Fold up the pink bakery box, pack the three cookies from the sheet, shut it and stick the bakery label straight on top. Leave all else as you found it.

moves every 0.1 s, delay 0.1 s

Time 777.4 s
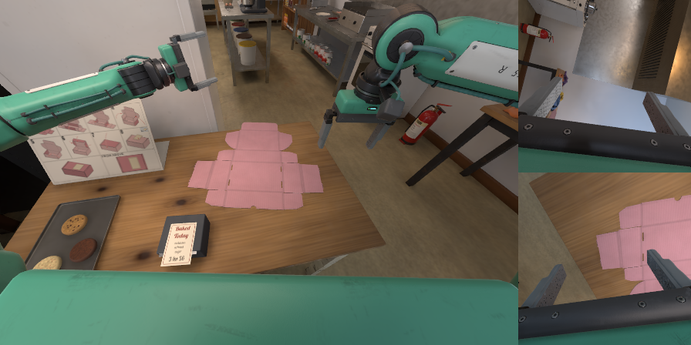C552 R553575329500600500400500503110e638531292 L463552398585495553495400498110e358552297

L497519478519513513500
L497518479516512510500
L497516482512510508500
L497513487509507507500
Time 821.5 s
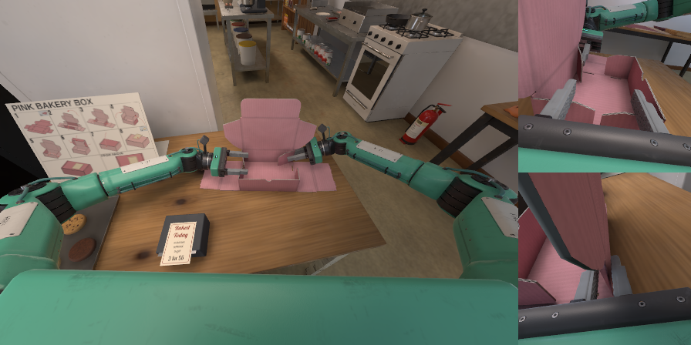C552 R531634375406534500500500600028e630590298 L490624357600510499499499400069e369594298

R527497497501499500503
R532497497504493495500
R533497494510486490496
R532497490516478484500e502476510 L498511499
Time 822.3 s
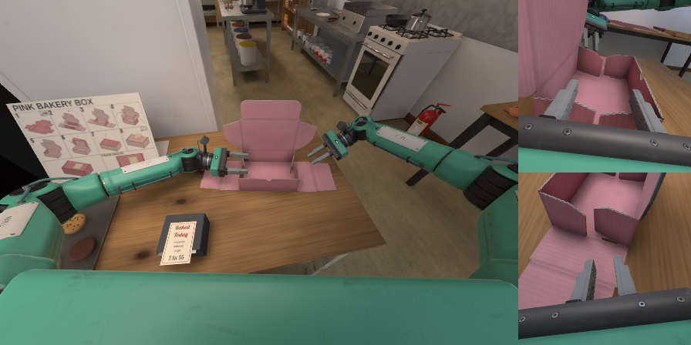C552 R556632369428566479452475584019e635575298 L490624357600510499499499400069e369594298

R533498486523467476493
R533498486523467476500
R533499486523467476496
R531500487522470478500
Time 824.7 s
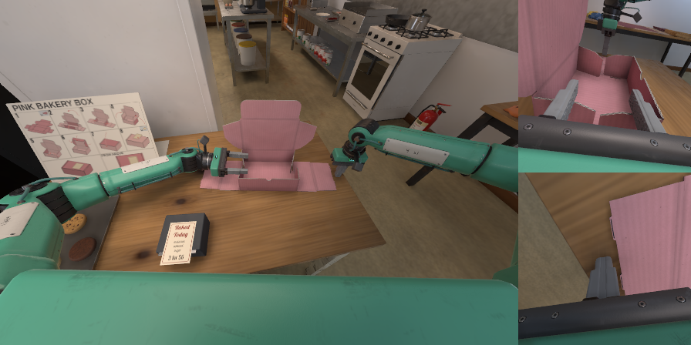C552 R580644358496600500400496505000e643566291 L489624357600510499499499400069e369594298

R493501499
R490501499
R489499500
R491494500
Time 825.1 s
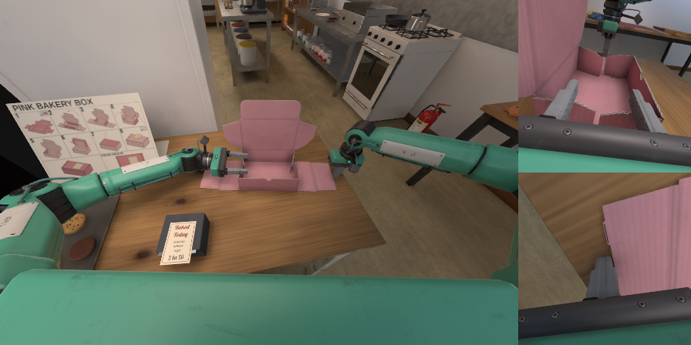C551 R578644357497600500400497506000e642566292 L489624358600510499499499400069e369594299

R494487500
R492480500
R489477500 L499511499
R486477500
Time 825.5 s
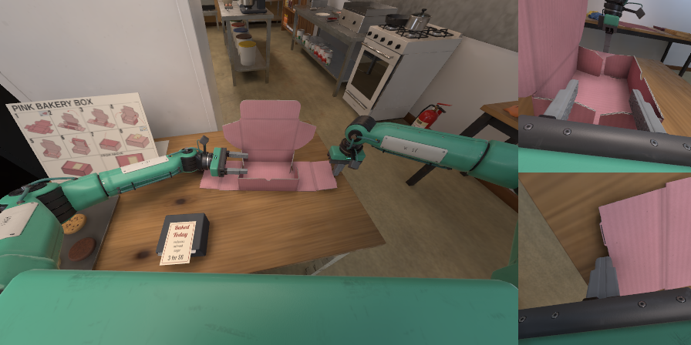C552 R576637357498600500400497506000e641564292 L489624358600510499499499400069e368594298

R484478501
R481481501
R479484501
R477487501
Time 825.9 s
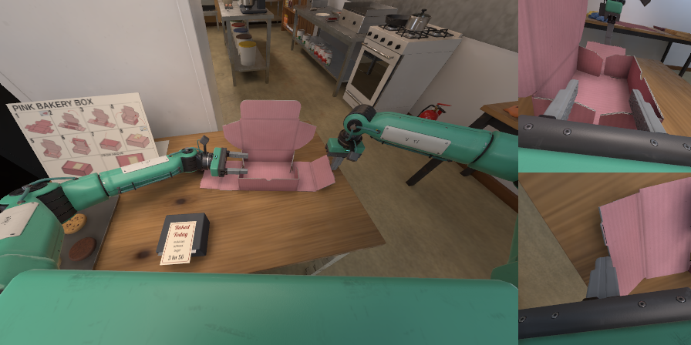C551 R571629358497600500400497506000e640561295 L489624358600510499499499400069e368594299

R479490501e491495511
R490495500500501502500e497495504
R504498500500503504500e506499493
R521500500500506508500
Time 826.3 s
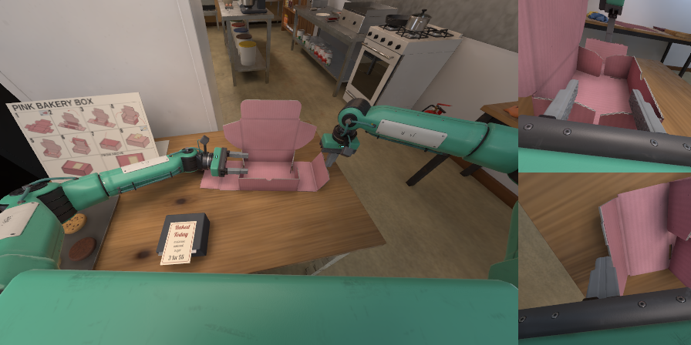C552 R567625357495600500400495508000e639559297 L490623357600510499499499400069e369594299

R532503500499510511500
R533514499499511513500
R526525499499511512500
R514531500498509510500
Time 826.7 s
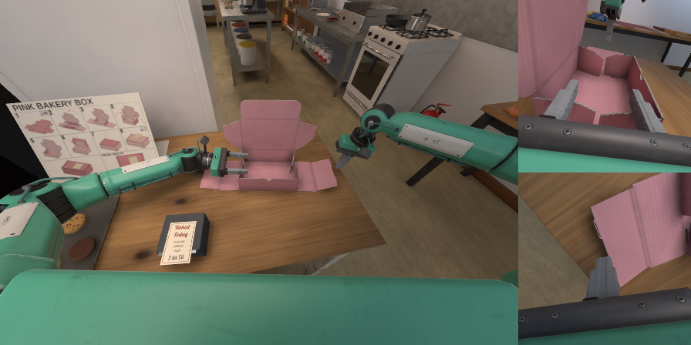C551 R579631357478598501405479522000e647563284 L489624358600510499499499400069e368594299

R505530501498507508500
R498523500499505506500
R495513500500504504500
R488501500500503504500
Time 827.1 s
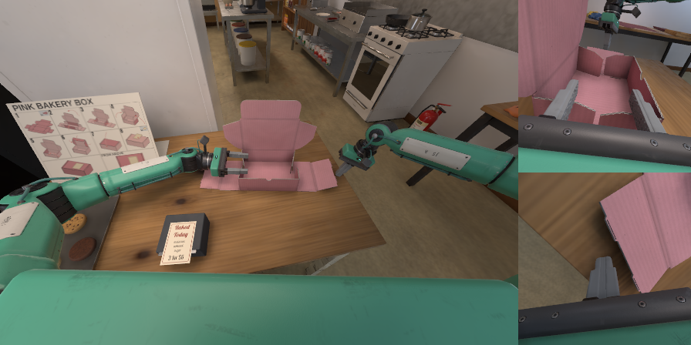C552 R580641357469595501409470530000e648568282 L489624358600510499499499400069e369594299

R481493500499503503500
R479487500499502502500
R481485501e495495509
R478488501e493495512
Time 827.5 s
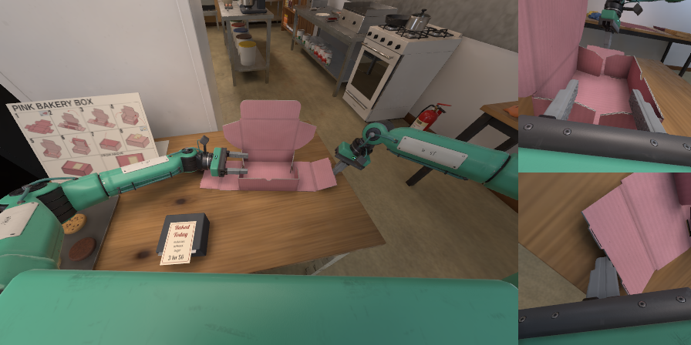C551 R573637358466594501411468533000e647567285 L489624358600510499499499400069e368594299

R477491501501500500500
R477490503506499500500
R477488506512498499500
R477483509519497498500
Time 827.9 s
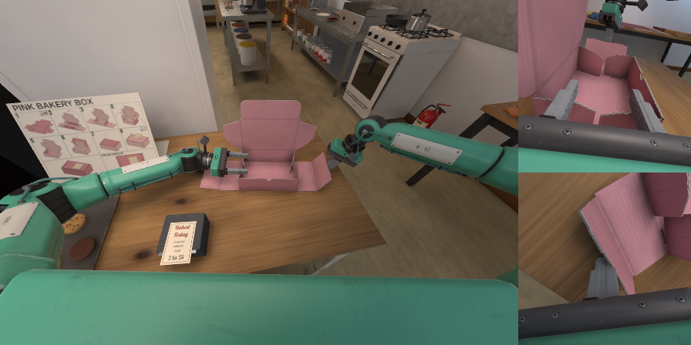C551 R564632359466594508411465529000e645566287 L489624358600510499499499400069e369594299

R476479511523496497500
R475478511524496496500
R473479510523497495500
R472483509521497493500
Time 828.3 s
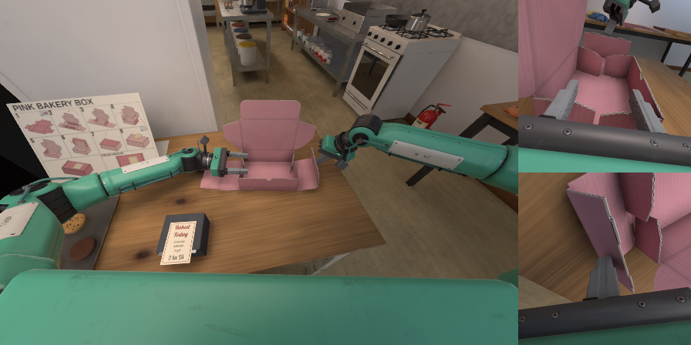C551 R554624363471588537408464513000e644565289 L489624358600510499499499400069e369594299

R471486508519497491500
R472490505515498492500
R475494503510500494510
R483498502505500496500
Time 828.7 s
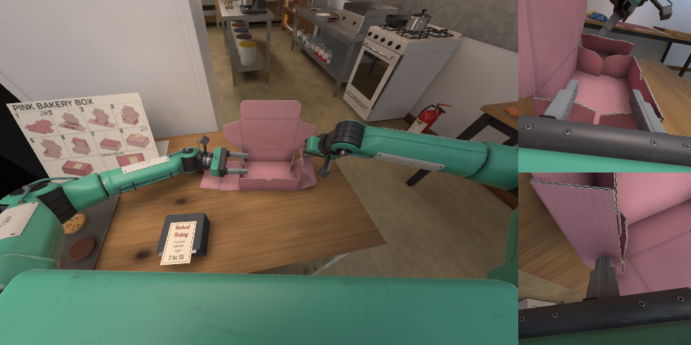C551 R543619365479581554404473503000e638566297 L490624358600510499499499400069e369594299

R491500501503500498531e494498508
R496500501
R497500500501501500529
R498501500501501500500
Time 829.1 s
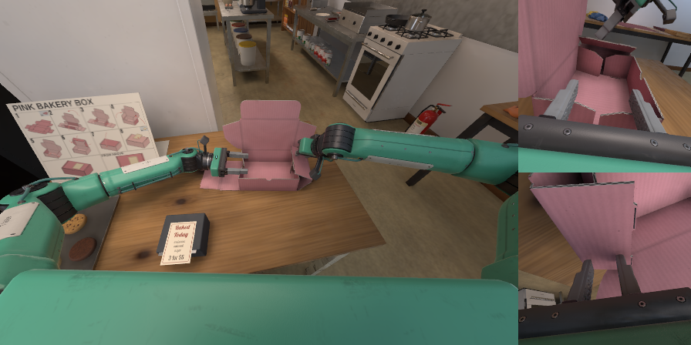C551 R540619365480580557403474503052e636565299 L490624358600510499499499400069e369594299

R498501500501500500500
hold
hold
hold
R502501501500500503500
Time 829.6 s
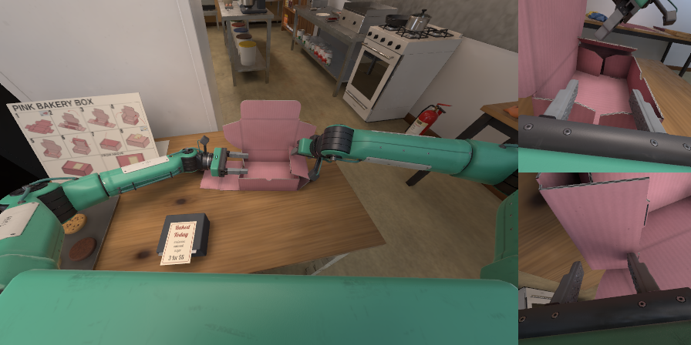C552 R539619365480579558403474503059e636566299 L490624358600510499499499400069e369594299

R505502501500499506516
R502504501500499509500
R495506501501500510500
R486507501500500508496
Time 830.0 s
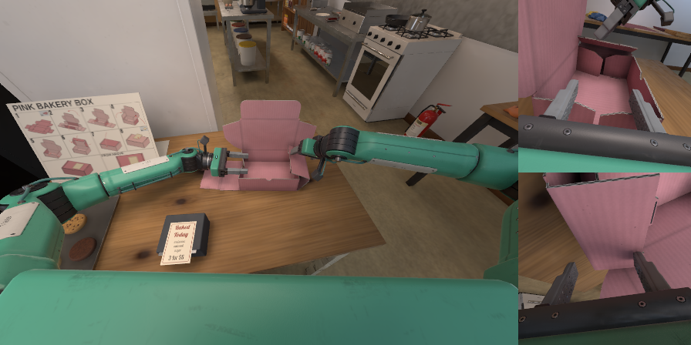C551 R540620366472577558406465502075e639568295 L489624358600510499499499400069e369594299

R480506500500500503488
R478505500500500495500
R480510500500500488494
R486517500498500482500
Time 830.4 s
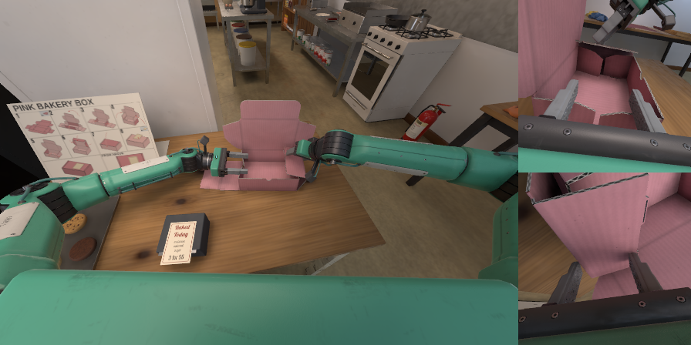C551 R533621366473576559406466502058e633569303 L489624358600510499499499400069e369595299

R494523500498500477491
R501529499497500478500
R506534499497500484488
R510524501499500491500
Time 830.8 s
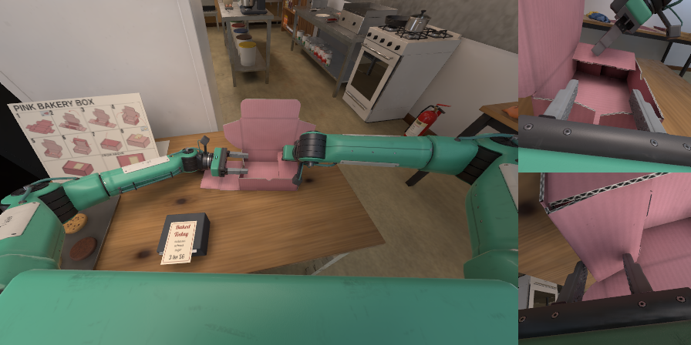C551 R532628366497581558400495502040e622569312 L490624358600510499499499400069e369594299

R510521499499500497490
R511514499499500499481
R509511499500500499480
hold
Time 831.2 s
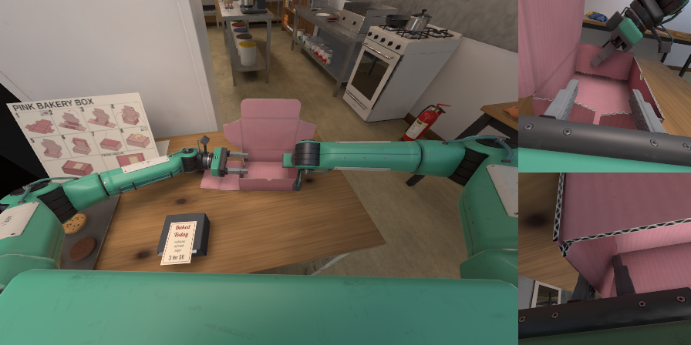C551 R535633366500582558400499501017e624571311 L490624358600510500500499400069e369595299

R504510499499501499500 L498510498
L495505499501500504500
L490499500502501507500
R502511499 L483492501504505510500
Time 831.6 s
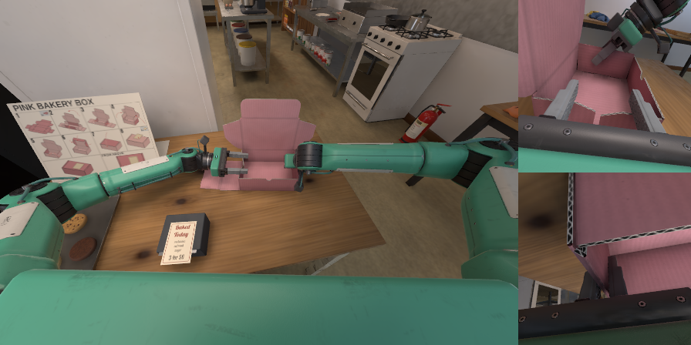C552 R536634366500581559400498501010e624571310 L489624358599513500500499400069e368592299

R502514499 L478487501508509513500
R502519499 L474491501514516517500e496461512
R502523499 L469501500519522521486e501462515
R502524499 L466506501522526523500e505465516
